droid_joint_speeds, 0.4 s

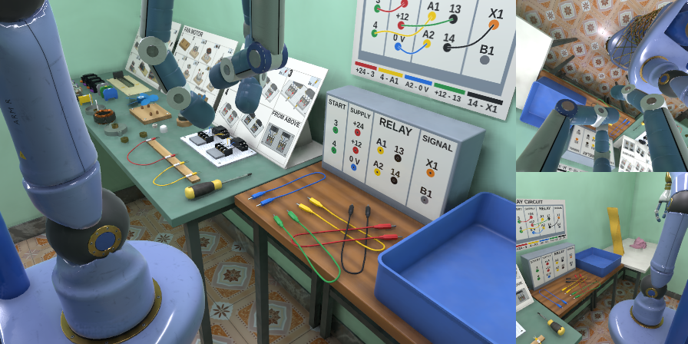R joints -5 -7 -74 67 -7 115 -162, 119 -302 482, 0 0 -100, 0 100 0, 23, tips 0 14 125, 19 11 148, -19 11 148. Torso joints 467. Base. Camera -34 -523 582, 53 68 -50, 78 -62 -2

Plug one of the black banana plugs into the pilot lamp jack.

[0.38, -0.36, 0.92, 0.29, -0.26, 0.01, 0.46, 0.80, 0.000, 0.019, -0.033, 0.000, 0.000, 0.000, 0.000, 0.000, 0.000, -0.001, 0.000, 0.000, 0.000]
